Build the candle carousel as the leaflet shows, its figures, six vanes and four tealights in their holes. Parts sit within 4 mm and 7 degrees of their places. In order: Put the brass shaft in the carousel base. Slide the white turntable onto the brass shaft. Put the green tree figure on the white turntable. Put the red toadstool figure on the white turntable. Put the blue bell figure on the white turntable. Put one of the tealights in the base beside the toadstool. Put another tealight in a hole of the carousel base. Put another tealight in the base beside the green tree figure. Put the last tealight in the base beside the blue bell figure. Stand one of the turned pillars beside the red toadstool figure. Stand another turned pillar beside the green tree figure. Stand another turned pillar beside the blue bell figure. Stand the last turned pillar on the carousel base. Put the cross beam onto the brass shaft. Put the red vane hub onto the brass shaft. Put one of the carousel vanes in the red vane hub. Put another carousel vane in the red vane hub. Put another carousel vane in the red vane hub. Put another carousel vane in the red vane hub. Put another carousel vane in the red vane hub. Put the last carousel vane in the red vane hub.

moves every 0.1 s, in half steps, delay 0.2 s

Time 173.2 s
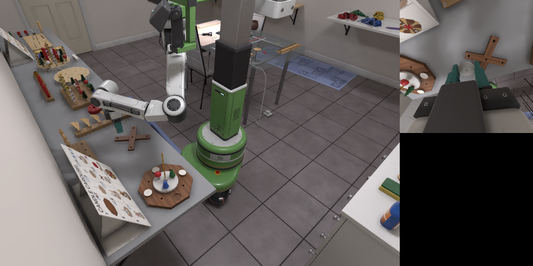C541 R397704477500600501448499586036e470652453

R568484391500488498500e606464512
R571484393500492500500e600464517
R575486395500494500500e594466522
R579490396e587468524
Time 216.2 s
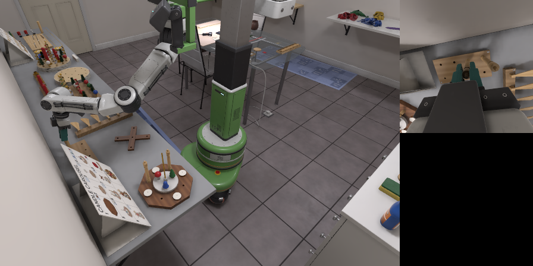C541 R329709467480597483436500577018e419649464

R563452484500498500500
R584452474502496498500e598490451
R599454467502494498500e614488451
R609460458500492498500e625492459
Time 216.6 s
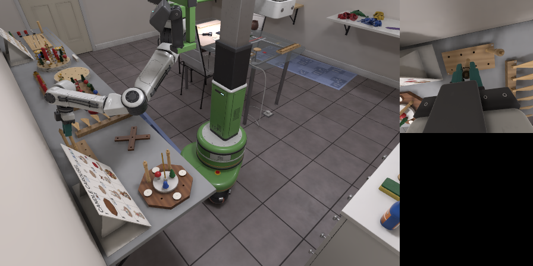C541 R340699464479596483436500577018e428647459

R610466452500492498500e630496468
R612474446502490498500e633498478
R611482442502490498500e635496486
R611490438500490498500e636496496
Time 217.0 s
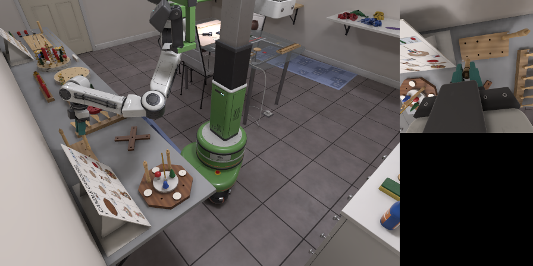C541 R360690456481596482432500573018e449646451

R610494434500490498500e635498506
R610500434502490498500e632500516
R608504432500492498500e629500526
R606510432500492500500e622500533
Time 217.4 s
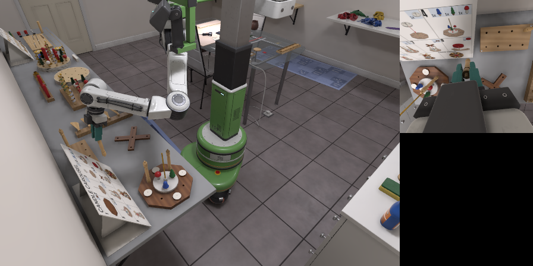C541 R387687441482597481426500568018e473645449

R606514432500492500500e616500540
R606518430500492498500e606500543
R606522430500494498500e597500547
R604528432500494500500e587502548
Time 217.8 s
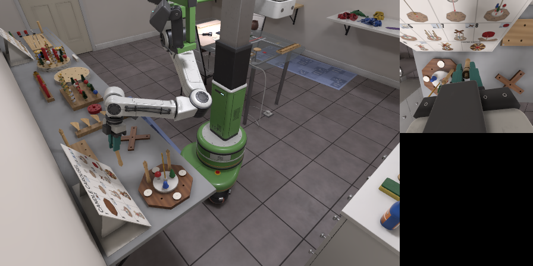C541 R411688427483596480423500563018e495645455

R604530434500496500500e579502549
R602534434e567504548
R601538439e556504545
R590542448e544506538
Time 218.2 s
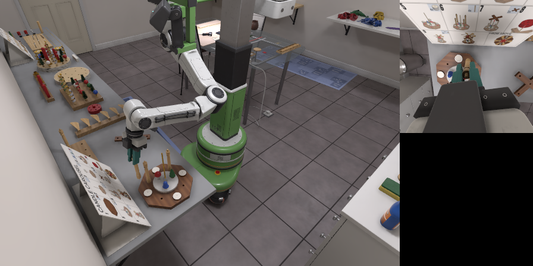C541 R434693412484597479421500561018e511646463

R576540455
R553538467
R534534481
R515528491
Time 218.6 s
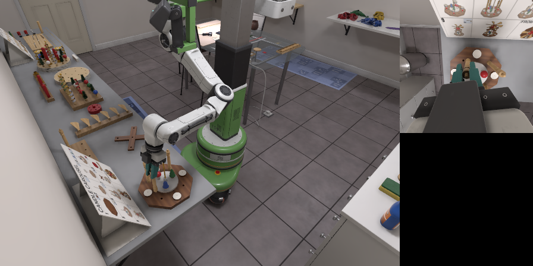C541 R452702401484597479421500561018e519647470

R506520495
R500514500
R496510500
R496506500
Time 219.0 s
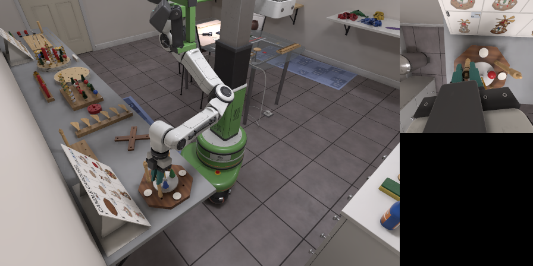C541 R456706399484597479421500561018e519649472

hold
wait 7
R496500502
hold
hold
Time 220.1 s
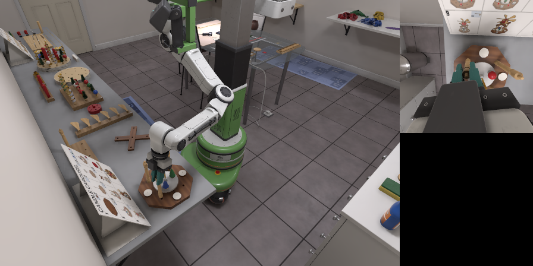C541 R456707399484597479421500561018e519650472

hold
R498504500
R498506500
R498510502
R498512504
R496514502
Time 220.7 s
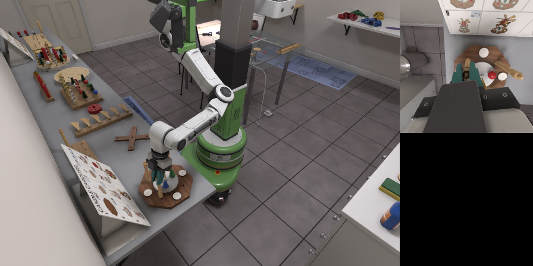C541 R456707399484597479421500561018e519650472

R496516502
R496518502
R498518502
R498518500
